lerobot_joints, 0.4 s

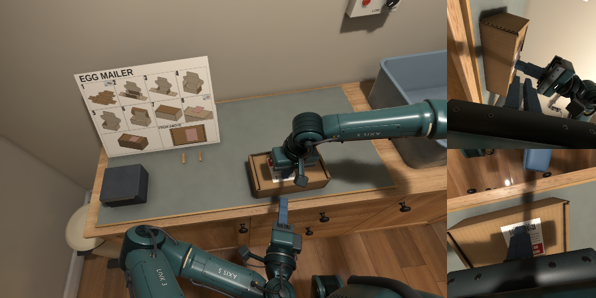R joints 96 13 -106 91 -82 70 -106, 440 18 102, -1 9 -100, -4 100 9, 0. L joints 54 34 -117 138 -45 -96 9, 345 48 122, 94 -30 -16, 17 1 99, 9. Torso joints 363. Base. Camera 163 174 718, 53 2 -85, -10 -99 -8
{"right_j1.pos": 96.0, "right_j2.pos": 12.7, "right_j3.pos": -106.4, "right_j4.pos": 91.0, "right_j5.pos": -82.4, "right_j6.pos": 70.3, "right_j7.pos": -106.4, "right_grip.pos": 0, "left_j1.pos": 54.5, "left_j2.pos": 33.6, "left_j3.pos": -117.5, "left_j4.pos": 138.1, "left_j5.pos": -45.3, "left_j6.pos": -96.1, "left_j7.pos": 9.2, "left_grip.pos": 8, "t1.pos": 363.4, "forward.pos": 0.0, "left.pos": 0.0, "turn_left.pos": 0.0}

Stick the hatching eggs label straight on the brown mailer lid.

{"right_j1.pos": 94.7, "right_j2.pos": 12.1, "right_j3.pos": -106.9, "right_j4.pos": 89.4, "right_j5.pos": -83.0, "right_j6.pos": 69.6, "right_j7.pos": -107.3, "right_grip.pos": 0, "left_j1.pos": 54.6, "left_j2.pos": 33.8, "left_j3.pos": -117.4, "left_j4.pos": 138.0, "left_j5.pos": -45.1, "left_j6.pos": -95.9, "left_j7.pos": 9.4, "left_grip.pos": 8, "t1.pos": 363.2, "forward.pos": 0.0, "left.pos": 0.1, "turn_left.pos": 0.0}
